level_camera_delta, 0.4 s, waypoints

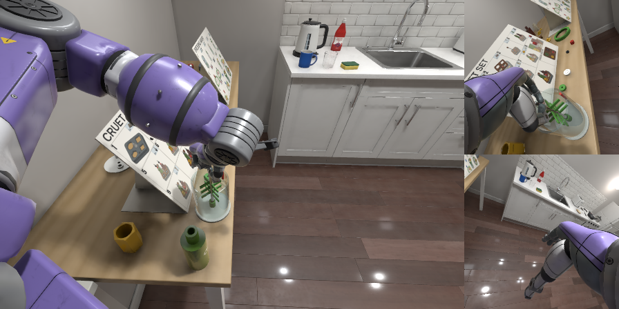R 379 96 155, 0 100 0, 47 0 88, 96, tips 15 -12 123, 21 106 124, 4 106 125, -13 107 122. L -57 384 353, -13 99 -1, 48 6 -88, 0, tips 18 -34 107, 19 -53 108, 6 -45 63, -10 -43 56. Base. Head 28 42. Camera 1423, 0 67 74, 100 0 0

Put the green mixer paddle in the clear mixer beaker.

R500500500t500500500 L497506502499500500500t500493497i501508495m500500500r500500500 E499499
